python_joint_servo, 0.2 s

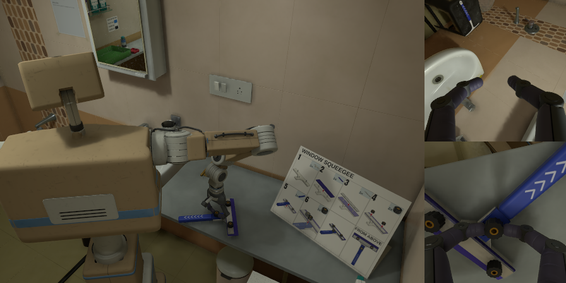R joints 66 81 -117 126 -47 -31 82, 157 -417 21, 0 0 -100, 75 67 0, 20, tips 0 -20 130, 0 17 130. L joints 19 45 -37 140 8 -86 -105, 452 286 271, 86 9 -51, 42 46 78, 35, tips 0 26 146, 0 -25 146. Torso joints 605. Base. Camera -799 -300 1076, 82 -9 -57, -11 -99 -1
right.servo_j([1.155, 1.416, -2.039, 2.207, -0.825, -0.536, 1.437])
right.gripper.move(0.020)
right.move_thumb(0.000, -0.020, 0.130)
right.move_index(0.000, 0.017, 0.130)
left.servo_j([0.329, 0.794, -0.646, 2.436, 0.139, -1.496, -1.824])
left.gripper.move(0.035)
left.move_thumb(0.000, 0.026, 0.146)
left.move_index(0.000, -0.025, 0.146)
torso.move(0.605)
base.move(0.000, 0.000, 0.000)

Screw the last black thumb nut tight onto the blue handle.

right.servo_j([1.124, 1.422, -2.004, 2.204, -0.830, -0.530, 1.885])
right.gripper.move(0.005)
right.move_thumb(0.000, -0.017, 0.129)
right.move_index(0.000, 0.012, 0.128)
left.move_index(0.000, -0.026, 0.146)
